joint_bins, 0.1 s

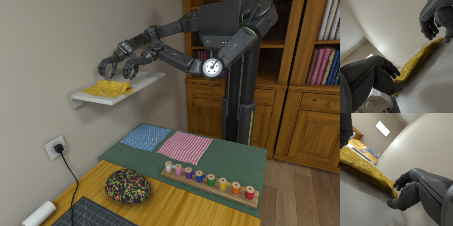R joints 70 59 -80 95 32 -28 54, 658 -267 444, 46 11 -88, 86 19 47, 30, tips 13 18 104, 17 61 106, 4 61 105, -10 61 103, -23 62 92. L joints 43 -13 -53 81 -29 -80 57, 602 -121 446, 50 3 -87, -87 -6 -50, 17, tips 14 -27 103, 18 -56 105, 3 -58 105, -10 -58 102, -23 -60 92. Torso joints 934. Base. Camera 927 704 673, -49 -75 -45, -81 58 -9

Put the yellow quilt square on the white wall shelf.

128 128 128 128 128 128 128 96 128 128 128 128 128 128 128 128 128 128 128 128 128 128 128 131 130 125 124 130 132 132 55 127 138 131 128 123 129 128 126 129 128 128 128 128 128 128 128 128 128 128
